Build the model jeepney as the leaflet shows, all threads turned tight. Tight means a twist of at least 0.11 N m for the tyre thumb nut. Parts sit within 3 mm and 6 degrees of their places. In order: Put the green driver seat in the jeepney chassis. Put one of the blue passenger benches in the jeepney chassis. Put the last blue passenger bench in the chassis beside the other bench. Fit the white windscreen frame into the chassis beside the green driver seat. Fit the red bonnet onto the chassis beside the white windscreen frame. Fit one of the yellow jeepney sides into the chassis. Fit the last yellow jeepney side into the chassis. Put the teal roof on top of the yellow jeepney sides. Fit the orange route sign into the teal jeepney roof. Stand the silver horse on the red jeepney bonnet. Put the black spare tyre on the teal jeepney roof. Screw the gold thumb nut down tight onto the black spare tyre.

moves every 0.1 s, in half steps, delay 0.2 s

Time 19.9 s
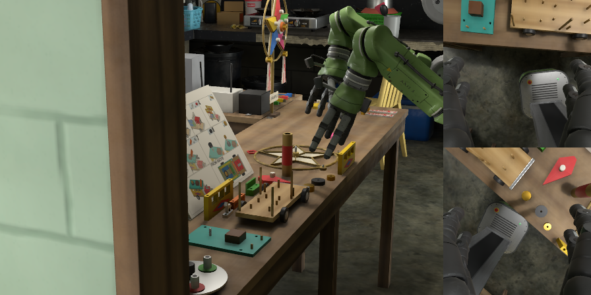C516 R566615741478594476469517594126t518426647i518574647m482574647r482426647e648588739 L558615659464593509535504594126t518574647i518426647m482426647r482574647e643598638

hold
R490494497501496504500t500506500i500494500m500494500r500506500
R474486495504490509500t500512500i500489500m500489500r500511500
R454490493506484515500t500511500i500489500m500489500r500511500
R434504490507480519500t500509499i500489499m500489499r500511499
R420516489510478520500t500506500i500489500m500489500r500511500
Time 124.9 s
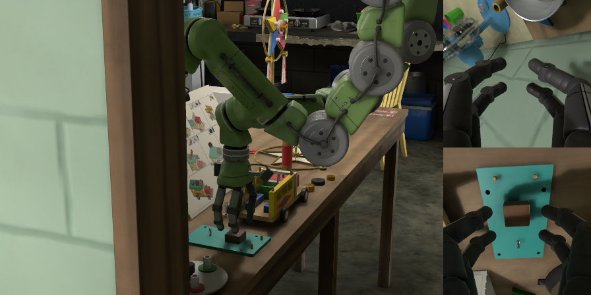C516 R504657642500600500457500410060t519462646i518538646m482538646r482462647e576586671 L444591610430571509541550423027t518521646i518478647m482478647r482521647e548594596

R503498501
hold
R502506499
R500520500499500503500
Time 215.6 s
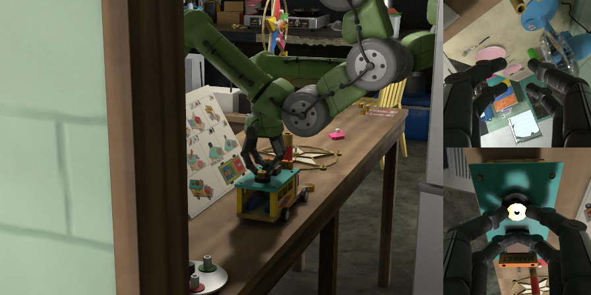C516 R523637682505599510411500546018t518484646i518517646m482505642r482495642e596570685 L440590659435571527433462436025t518520647i518479647m482480646r482520647e542585617

R507498495500544500500
R506498497500536500500
R506498497500528500500
R504498498500516500500
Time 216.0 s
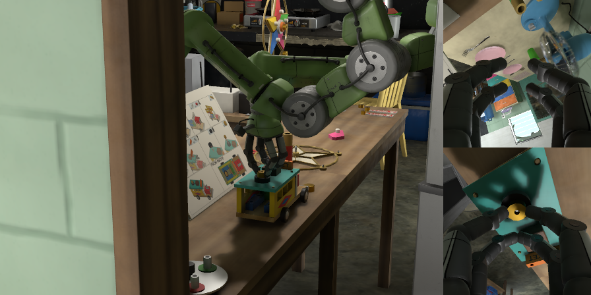C516 R524637681509599508437500577018t518483646i518517646m482505642r482495642e595570685 L440590659435571527433462436025t518520647i518479647m482480646r482520647e542586617

hold
hold
R504498498500516500500
R506498497500534500500
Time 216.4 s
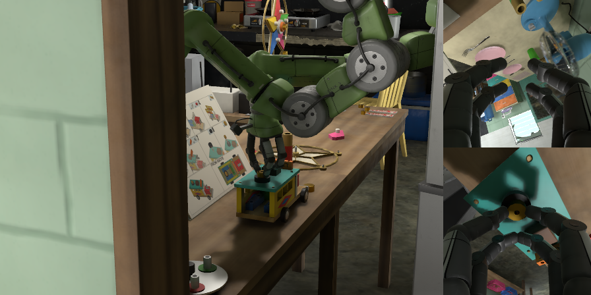C516 R524637681510599507448500585018t518483646i518517646m482505642r482495642e594569685 L440590659435571527433462436025t518520647i518479647m482480646r482520647e542586617

R504498496499540501500
R504498496499538501500
R504498496500538500500
R504498496501536501500
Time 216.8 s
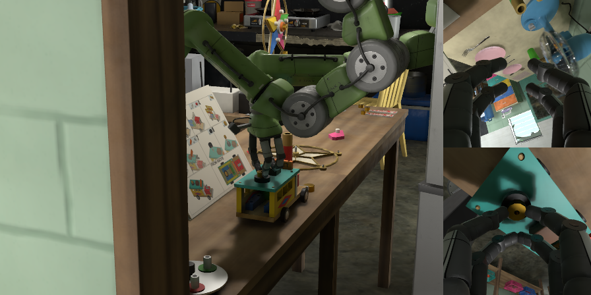C516 R525637680511599504465500594018t518483646i518517646m482505642r482495642e594568685 L440590659435571527433462436025t518520647i518479647m482480646r482520647e542586617

R503498497501522501500
R503500500500508500500t501520491i499470485m500483491r500517491
Rt501522489i499468483m500481489r500519489
Rt501523489i499466482m500480488r500520488
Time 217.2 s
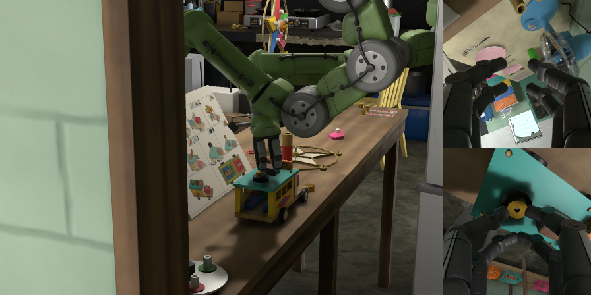C516 R525637679511599502488499599017t518484646i518517646m482505642r482495642e594566685 L440590659435571527433462436025t518520647i518479647m482480646r482520647e542586617

R503498500t500518492i499474487m500484491r500516491
Rt500506498i500491497m500494498r500506498
Rt500499500i500501500m500501500r500499500
R503498500500498500500t500499500i500501500m500501500r500499500
R503498500500494500500t500499500i500501500m500502500r500498500
R502492504500472500500t500498500i500502500m500502500r500498500
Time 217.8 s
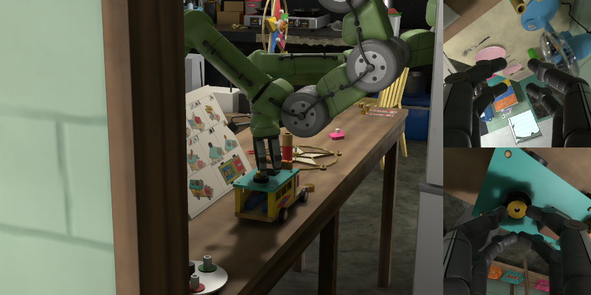C516 R525637679512599502488500599021t518482646i518519646m482507643r482493643e594566685 L440590659435571527433462436025t518520647i518479647m482480646r482520647e542586617

R500488508500446500500t500494500i500505500m500508501r500492501
R498492509500422500500t500493500i500507500m500513502r500487502
R495496512500406500500t500496500i500504500m500513503r500486503
R492498509500400500500m500510503r500490503
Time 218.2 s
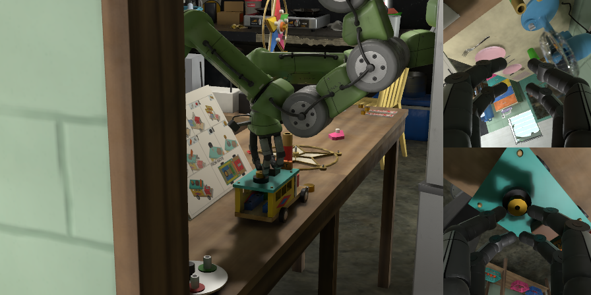C516 R524635681510599506452500588030t518477646i518523646m482514643r482487643e594567685 L440590659435571527433462436025t518520647i518479647m482480646r482520647e542586617

R490500508500398500500m500506502r500494502
R489498506500398500500r500497501
R489498503500398500500m500502500r500498500
R489500501500398500500
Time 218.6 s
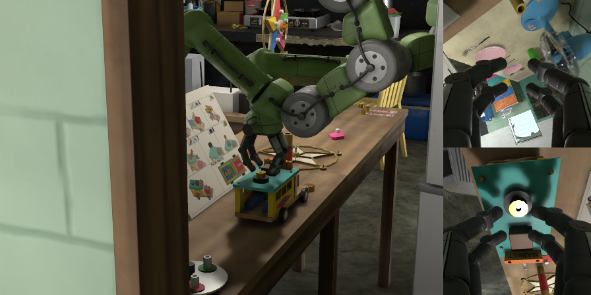C516 R521635683504599512404500529034t518475646i518525646m482524646r482477646e596571685 L440590659435571527433462436025t518520647i518479647m482480646r482520647e542586617

R487500499500398500500m500501500r500499500
R488498495500398500500
R490498493500398500500
R491498492500398500500
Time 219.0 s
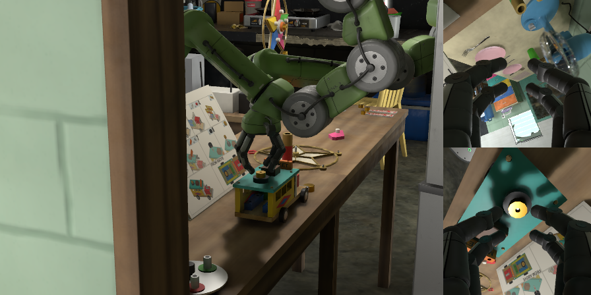C516 R518635682495599511411500454034t518475646i518525646m482525646r482476646e598576685 L440590659435571527433462436025t518520647i518479647m482480646r482520647e542586617

R492498490500398500500
R495498488500398500500
R498500487500402500500
R501506490500414500500
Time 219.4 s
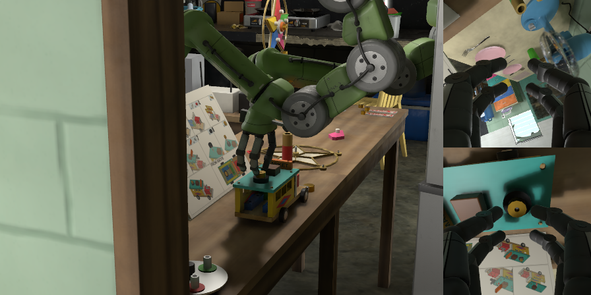C516 R516635680489599504469500405034t518475646i518525646m482525646r482476646e599579685 L440590659435571527433462436025t518520647i518479647m482480646r482520647e542586617

R502508491501434501500
R503506494501462501500
hold
hold
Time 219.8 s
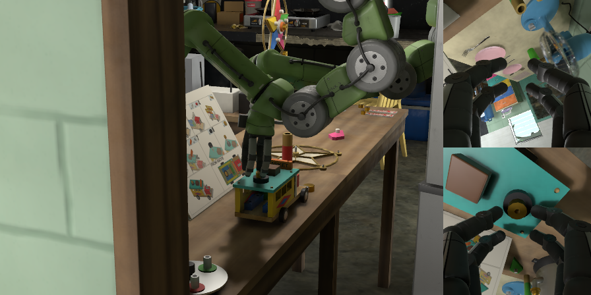C516 R515636678488599499517501401034t518475646i518525646m482525646r482476646e599581686 L440590659435571527433462436025t518520647i518479647m482480646r482520647e542586617

hold
Rt500505500i500495500m500495500r500505500
R504500501t500511500i500489500m500490500r500510500
Rt500511500i500489500m500489500r500511500
R503500500499502501500t500503500i500498500m500498500r500502500
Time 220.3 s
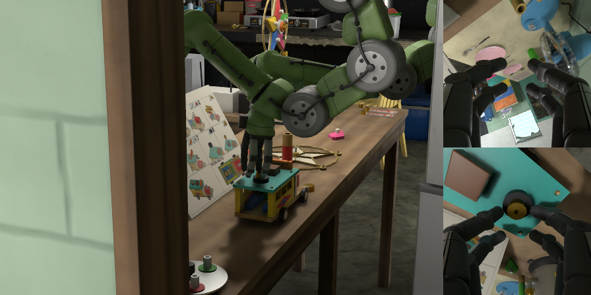C516 R515637678488599499519501402029t518478646i518523646m482523646r482477646e599581686 L440590659435571527433462436025t518520647i518479647m482480646r482520647e542586617

Rt500508496i500487494m500489495r500511495
R503500500500502500500t500517492i500474487m500478489r500522489
Rt500523487i500466481m500471483r500529483
R500498500500502500500t500522489i500468483m500479488r500521488
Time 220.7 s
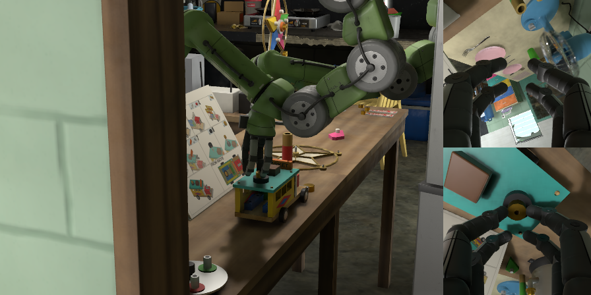C516 R516637678488599498518501402019t518483646i518518646m482508642r482492642e600581686 L440590659435571527433462436025t518520647i518479647m482480646r482520647e542586617

Rt500524488i500466482m500479489r500521489
R501498501500504500500m500480489r500520489
R503498503500514500500i500465482
R502498504500528500500
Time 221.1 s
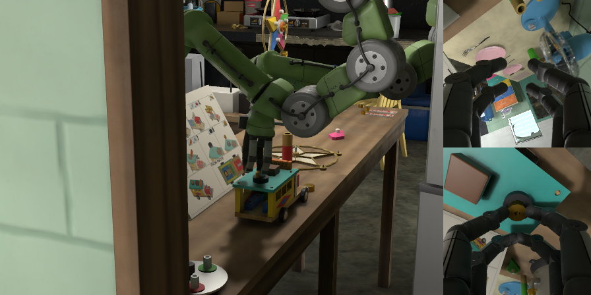C516 R516637678488599499516501401018t518484645i518518646m482505642r482495642e600581686 L440590659435571527433462436025t518520647i518479647m482480646r482520647e542586617

R502498504500534500500
R502498504500534500500t501518493i500473489m500487494r500513494
R504498504500534500500t501514495i500479492m500492497r500508497
R504498504500534500500t501517493i500476489m500488494r500512494
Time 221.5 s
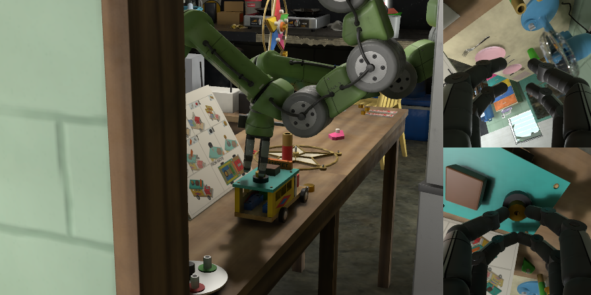C516 R515637679488599501493500400017t517484646i518517646m482505642r482495642e599580685 L440590659435571527433462436025t518520647i518479647m482480646r482520647e542586617

R503500506500534500500t501520491i500472487m500485492r500515492
R504500504500532500500t501522489i500469484m500482489r500518489
R503498503500520500500t501524488i500466482m500479487r500521487
R503498500500508500500
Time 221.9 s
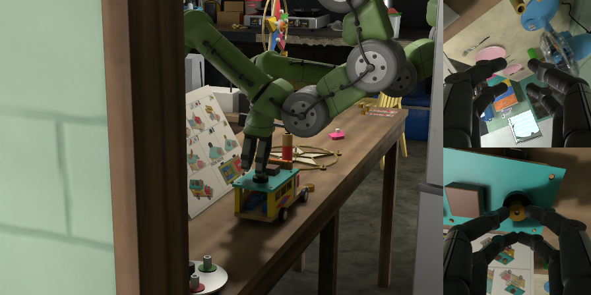C516 R516637680489599504468501405017t517484646i518517646m482505642r482495642e599579685 L440590659435571527433462436025t518520647i518479647m482480646r482520647e542586617

R503498500
hold
R503500500500504500500
R504500501500512500500
R503498503500522500500
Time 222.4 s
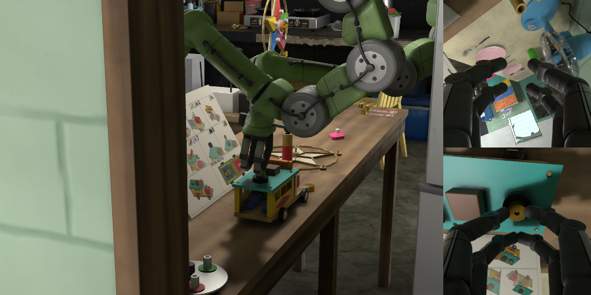C516 R516637680489599505465501406016t517484646i518516646m482505642r482495642e599579685 L440590659435571527433462436025t518520647i518479647m482480646r482520647e542586617

R503498503500528500500
R506498503500528503500
R504500501499518501500t502524488i499467482
R503500500500506500500i499467482
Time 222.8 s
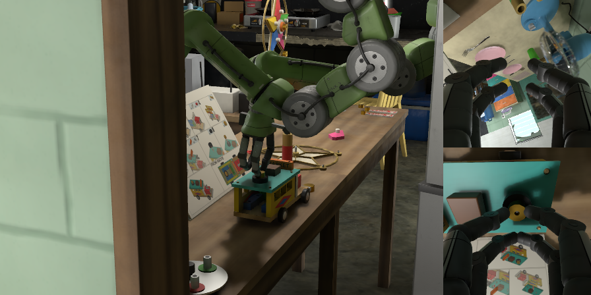C516 R516637681490599506453501412016t517484646i518516646m482505642r482495642e599578685 L440590659435571527433462436025t518520647i518479647m482480646r482520647e542586617

Ri499467482
Ri498467482
Rt501519492i499474488m500484492r500516492
Rt500507498i500491497m500494498r500506498
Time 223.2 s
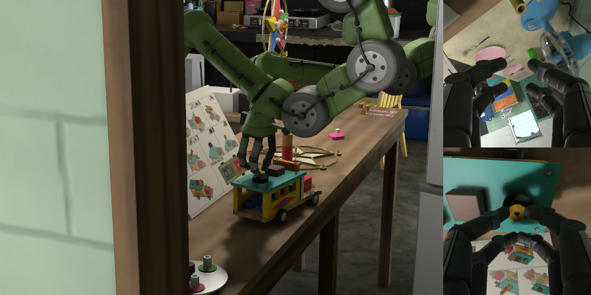C516 R516637681490599507447501415017t518484646i518516646m482505642r482495642e599578685 L440590659435571527433462436025t518520647i518479647m482480646r482520647e542586617

Rt500499500i500501500m500501500r500499500
Rt500499500i500501500
Rt500499500i500502500m500501500r500499500
Rt500498500i500502500m500502500r500498500
Rt500495500i500505500m500508501r500492501
Rt501490499i500508500m500515502r500485502
R503496500t501493500m500515503r500484503
R503482500500502503500i500504500m500512503r500488503
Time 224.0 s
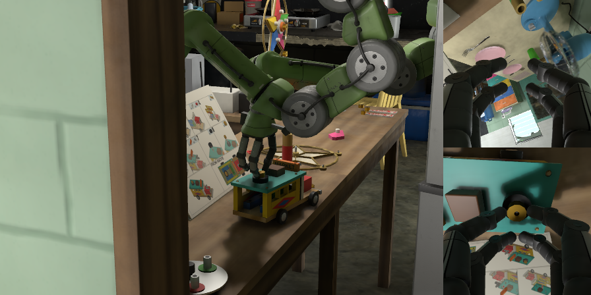C516 R516637681490599507446501416030t517476646i518523646m482514643r482486643e599578685 L440590659435571527433462436025t518520647i518479647m482480646r482520647e542586617

R501464501500504506500m500507502r500493502
R502450507503508511500m500504501r500496501
R501440517504512520500
R499438531504514525500
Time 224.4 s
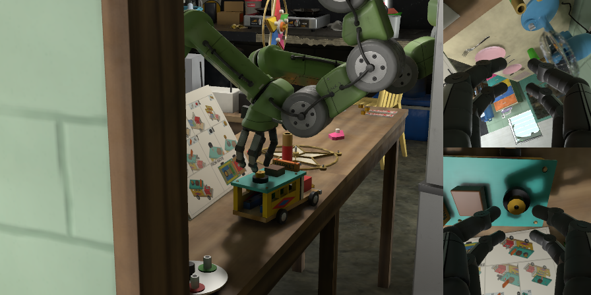C516 R516630682486599508444499417038t518472647i518527646m482525646r482475646e601577685 L440590659435571527433462436025t518520647i518479647m482480646r482520647e542586617

R497438543507516528500
R496444555508518526500m500501500
R496452564508518526500
R498458568508518526500
